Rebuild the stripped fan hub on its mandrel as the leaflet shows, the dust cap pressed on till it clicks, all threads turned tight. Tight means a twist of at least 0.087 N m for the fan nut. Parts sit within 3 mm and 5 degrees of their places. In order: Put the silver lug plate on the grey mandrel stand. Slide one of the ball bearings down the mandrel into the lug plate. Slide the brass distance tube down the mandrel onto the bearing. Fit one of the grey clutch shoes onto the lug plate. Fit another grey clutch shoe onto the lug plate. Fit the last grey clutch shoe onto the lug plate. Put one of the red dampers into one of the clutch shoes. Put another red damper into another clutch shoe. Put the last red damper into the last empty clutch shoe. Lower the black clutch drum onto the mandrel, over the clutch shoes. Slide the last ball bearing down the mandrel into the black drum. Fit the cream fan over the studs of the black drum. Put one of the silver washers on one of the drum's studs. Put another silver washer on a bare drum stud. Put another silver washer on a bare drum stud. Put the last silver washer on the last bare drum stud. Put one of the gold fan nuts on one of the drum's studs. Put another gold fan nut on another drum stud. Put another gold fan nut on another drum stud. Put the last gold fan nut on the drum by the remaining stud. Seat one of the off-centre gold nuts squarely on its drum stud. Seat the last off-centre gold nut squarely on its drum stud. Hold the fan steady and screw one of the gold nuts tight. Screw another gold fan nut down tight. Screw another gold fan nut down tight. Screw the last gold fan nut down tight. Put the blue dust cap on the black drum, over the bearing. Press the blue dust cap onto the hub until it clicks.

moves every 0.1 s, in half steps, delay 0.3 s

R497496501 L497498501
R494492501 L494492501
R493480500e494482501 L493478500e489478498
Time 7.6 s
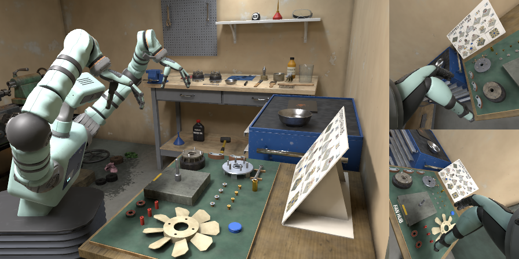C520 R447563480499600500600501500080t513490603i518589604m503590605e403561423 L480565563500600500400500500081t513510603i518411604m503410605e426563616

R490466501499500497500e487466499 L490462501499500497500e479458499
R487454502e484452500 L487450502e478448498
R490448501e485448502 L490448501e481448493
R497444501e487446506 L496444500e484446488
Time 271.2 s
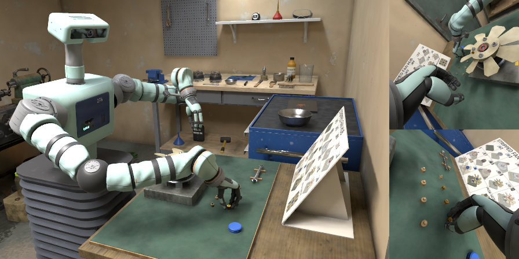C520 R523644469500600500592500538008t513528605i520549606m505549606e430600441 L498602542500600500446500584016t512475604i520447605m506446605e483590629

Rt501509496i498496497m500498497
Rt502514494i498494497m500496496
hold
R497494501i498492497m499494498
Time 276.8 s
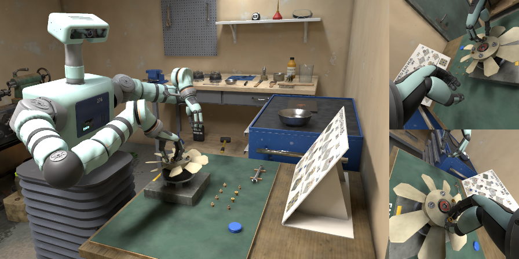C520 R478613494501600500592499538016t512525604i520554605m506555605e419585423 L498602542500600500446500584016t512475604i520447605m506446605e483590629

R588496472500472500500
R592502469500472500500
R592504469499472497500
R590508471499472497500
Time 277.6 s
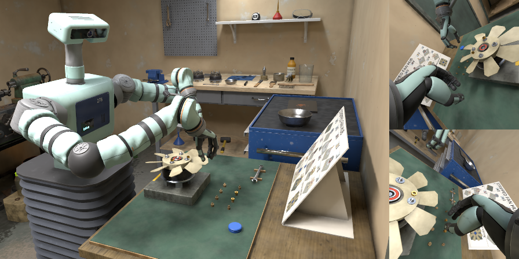C520 R510609484499600500574500567016t512525604i520554605m506554605e432584435 L498602542500600500446500584016t512475604i520447605m506446605e483590629

R525588490498492499500
R509582494
R499568497
R496544500
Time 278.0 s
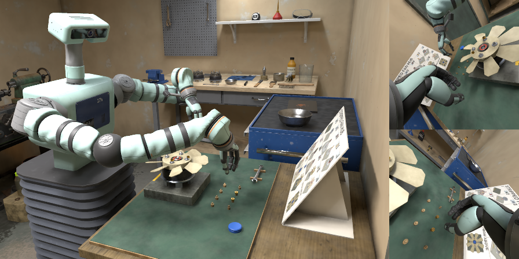C520 R526621480499600501562499578016t512525604i520554605m506554605e441585450 L498602543500600500446500584016t512475604i520447605m506446605e483590629

R496518500499500497500
R496504500
hold
hold
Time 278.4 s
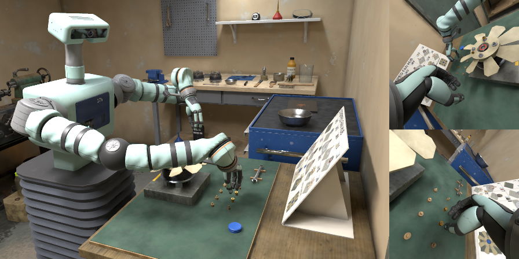C520 R527636479500600500561500579016t512525604i520554605m506554605e442591455 L498602543500600500446500584016t512475604i520447605m506446605e483590629

hold
R497518501t500498500i500501500m500502500
R497538501
R494534501m500501500
R496520500
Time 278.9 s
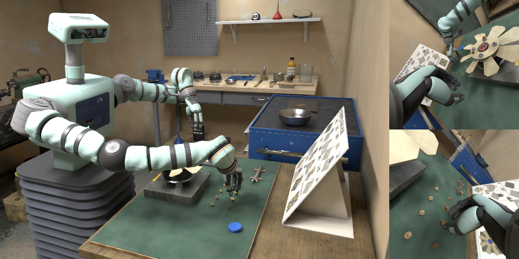C520 R527637479501600500561499579016t512525604i520554605m506554605e442591455 L498602543500600500446500584016t512475604i520447605m506446605e483590629

R496510500
hold
hold
R496498500
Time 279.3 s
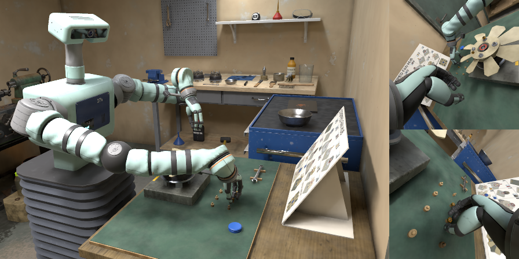C520 R527644479500600500561499579019t512523604i520555605m506555605e442594458 L498602543500600500446500584016t512475604i520447605m506446605e483590629

hold
R496496500i499500500
R496492500499500502500t501500501
R494490499
Rt501500500
hold
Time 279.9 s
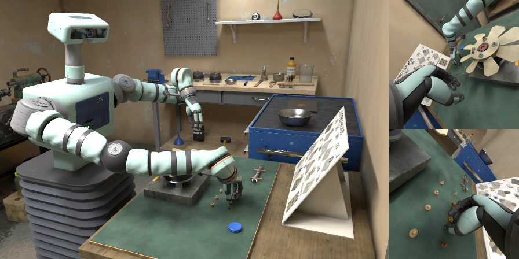C520 R527645479501600500561499579019t512523604i520555605m506555605e443594458 L498602543500600500446500584016t512475604i520447605m506446605e483590629

Ri501500500
hold
hold
hold
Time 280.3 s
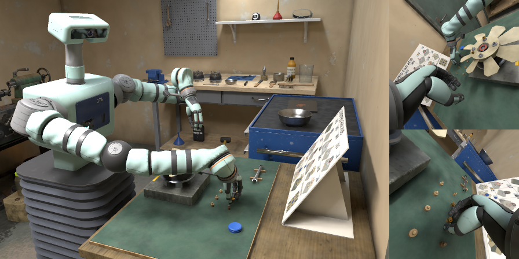C520 R527644479500600500561500579019t513523604i520555605m506555605e443593458 L498602543500600500446500584016t512475604i520447605m506446605e483590629

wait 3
Rt500505500i500495500m500496500
hold
Ri500494500m500495500
Rt500504500i500494500m500495500
Rt500504500i500494500m500495500
Ri499494500m500495500
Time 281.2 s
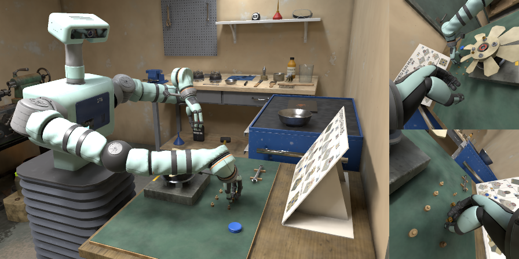C520 R527644479500600500561500579012t513527604i520551606m506552605e443593458 L498602543500600500446500584016t512475604i520447605m506446605e483590629

Rt500499500i499499499m500495500
Rt500501500i499498499m500499500
Rt500507498i499495498m499499499
R494496499t501513496i498492498m499497498
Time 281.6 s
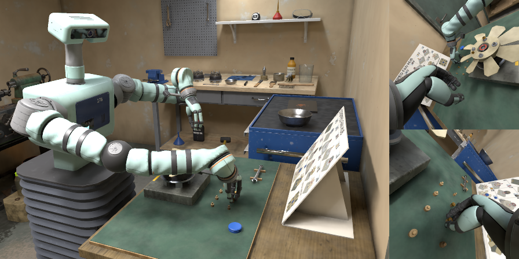C520 R527644479500600500561500579005t513529605i521546607m506546605e443593458 L498602543500600500446500584016t512475604i520447605m506446605e483590629

Rt501515495i498491497m499495497
Rm500494497
R496494500i498491497m500493497
R496488500
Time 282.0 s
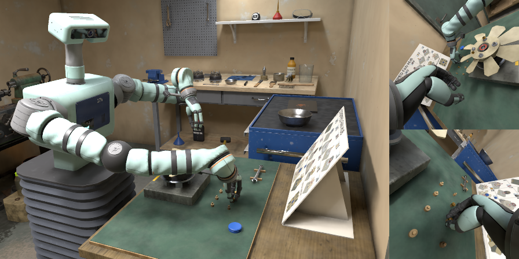C520 R527644479500600500561500579001t513532604i520545606m505546605e442593458 L498602543500600500446500584016t512475604i520447605m506446605e483590629

R494480501
R494470501t501509496i498493497m500495497
R496448500t500508498i498494498m500496498
R496420500
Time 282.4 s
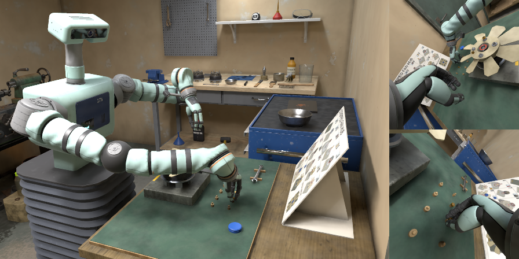C520 R527643479500600500561500579000t513532604i521544606m505545605e442593457 L498602543500600500446500584016t512475604i520447605m506446605e483590629

R490400505i498495498
R479394511500496500500t501510497
R464404525500488500500t501511496i498494498m499495498
R442424542500480500500t501513495i498493497m499495497
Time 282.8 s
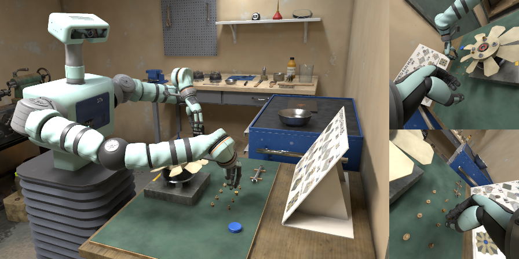C520 R527629479500600500561500579001t512531605i521544606m506545605e442590454 L498602542500600500446500584016t512475604i520447605m506446605e483590629

R427448554502474501500m499494497e484496469
R417468562502470501500
R413480566502468501500i497493497
R412486568501468503500t502511496
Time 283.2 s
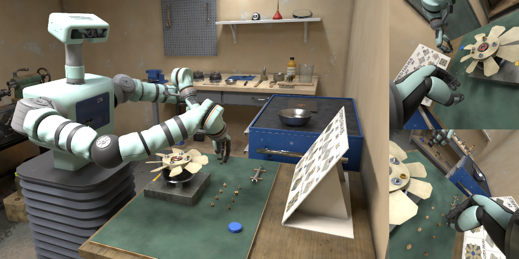C520 R517611486501600499552500586000t512532604i521544606m505545605e440585447 L498602543500600500446500584016t512475604i520447605m506446605e483590629

R410488567501468503500
R412488568502468504500
R426500556502472504500
R449524537502482501500
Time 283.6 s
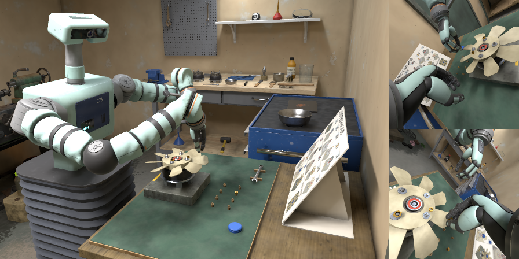C520 R499607501501600499531501595000t512533604i520544606m504545605e436586441 L498602542500600500446500584016t512475604i520447605m506446605e483590629

R471530520502490501500
R489516507
R497504501
R497500501
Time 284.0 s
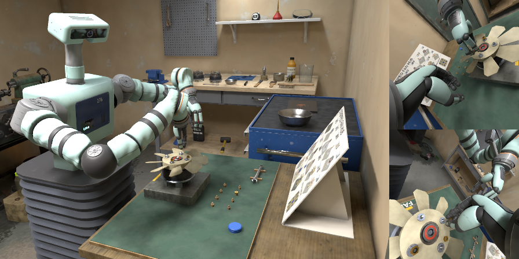C520 R485609511501600499514500599000t513533604i520544606m504545605e435589441 L498602543500600500446500584016t512475604i520447605m506446605e483590629

hold
hold
hold
hold
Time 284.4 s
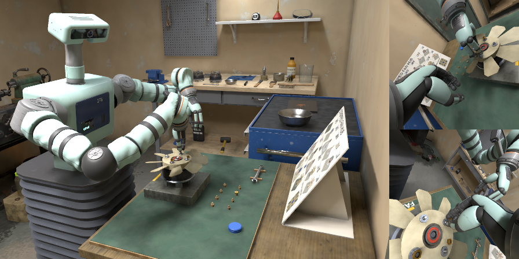C520 R485611512500600500513500599000t513533604i520544606m504545605e435591441 L498602542500600500446500584016t512475604i520447605m506446605e483590629

hold
R499498497
hold
hold
Rt500511496
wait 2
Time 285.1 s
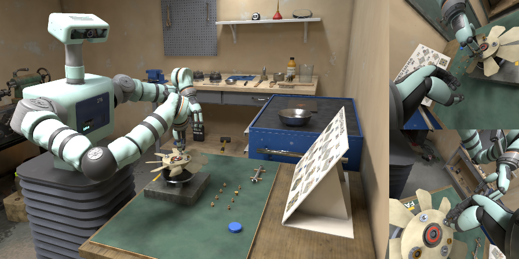C520 R485611512500600500513500599000t513533604i520544606m504545605e435591441 L498602543500600500446500584016t512475604i520447605m506446605e483590629

R498500499
R497504498t501509497
R497504498t501506498i498494498m501495497
R498504499
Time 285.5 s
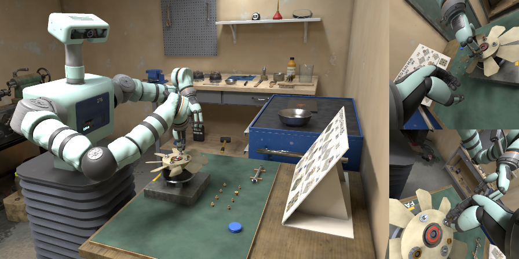C520 R485611512500600500513500599000t512533604i520544606m504545605e435591441 L498602543500600500446500584016t512475604i520447605m506446605e483590629

R498504499t501507497
R497504498t500509497m500496498
hold
hold
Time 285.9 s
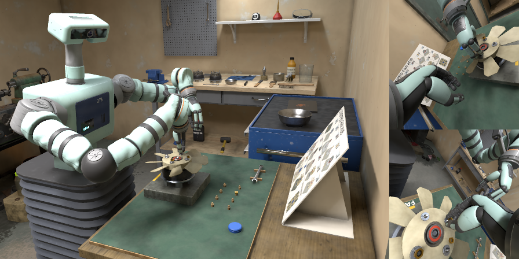C520 R485613511500600500513500599001t512531604i520544606m506545604e434592441 L498602542500600500446500584016t512475604i520447605m506446605e483590629

R498500499t501511496
Rt501513495i498493497m499496498
Rm499495498
hold
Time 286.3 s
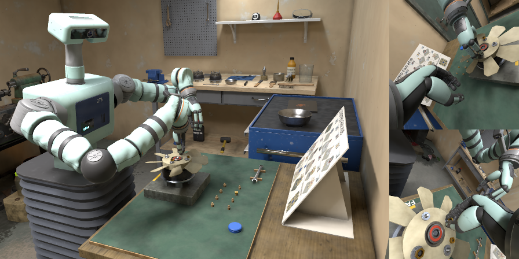C520 R485613511500600500513500599001t512531604i520544606m506545604e434593441 L498602543500600500446500584016t512475604i520447605m506446605e483590629

Rt501509497i498495498m500496498 Lt501501500i500498500m500498500
Rt500503499i499498499m500498499
Rt500499500i500501500m500500499 Lm500499500
Rt500498500i500501500m500501500
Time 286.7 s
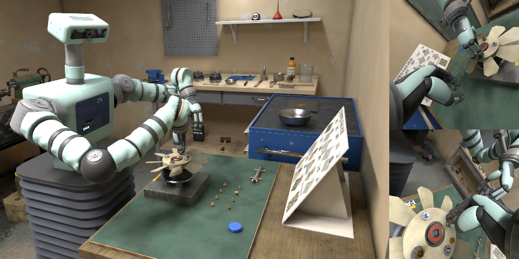C520 R485614511500600500513500599000t512532604i520544606m505545605e434593441 L498602543500600500446500584016t512475604i520447605m506446605e483590629

Rt500498500i500502500m500502500
Rt500497500i500502500m500502500
Rt500495500i501508500m500506500
Rt501496500i500508499m500507500
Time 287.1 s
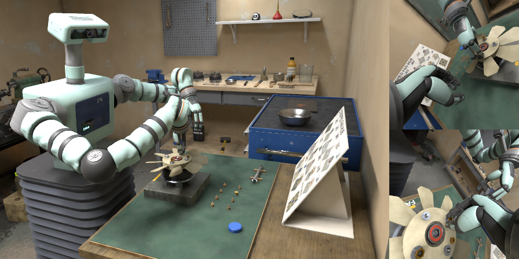C520 R485614511500600500513500599004t512530604i521546606m505547604e434593441 L498602543500600500446500584019t513476604i520445605m506445605e483590629

Ri499507499
Ri499502500m500502501
R496494500 L500498496
R495476497 L512508477500508500500
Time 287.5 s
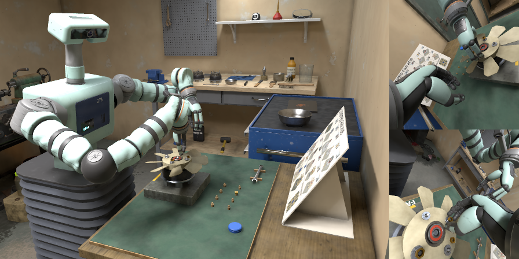C520 R485614511500600500513500599014t512526604i521553605m505553604e434593441 L498602542500600500446500584019t513476604i520445605m506445605e483590629

R493460489500504500500i500499500 L524520456500518500500
R481458458500516500500t500500501 L537530436500524500500
R467462424500528500500e452486437 L546538421498528499500e513552414
R459468407502532501500 L548540414499532497500e510548407
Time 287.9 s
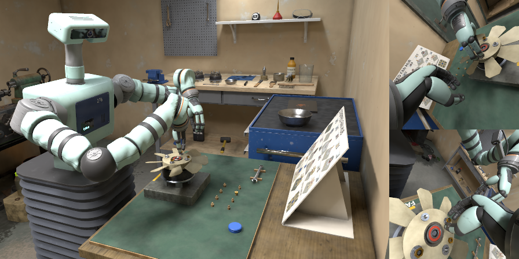C520 R485610511500600500514500599016t513525604i520554606m505554605e434591441 L500603539500600500450500587019t513476604i520445605m506445605e484591626

R455474402502534501500 L546540413499532497500e506536405
R455476402499536502500 L548540414499530497500
R456476403499536502500 L550540418499530497500
R456478403499536502500 L553540418497532498500
